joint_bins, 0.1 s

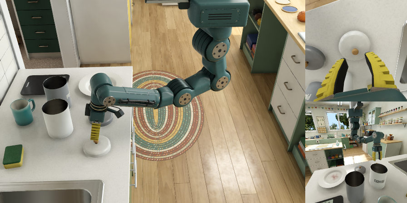R joints -23 -13 80 46 -5 -101 22, 441 101 84, 20 0 -98, 0 100 0, 47. Torso joints 364. Base. Camera 233 1083 1002, -1 -79 -62, -100 3 -1

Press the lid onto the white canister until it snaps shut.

128 128 123 126 128 134 128 128 128 128 128 128
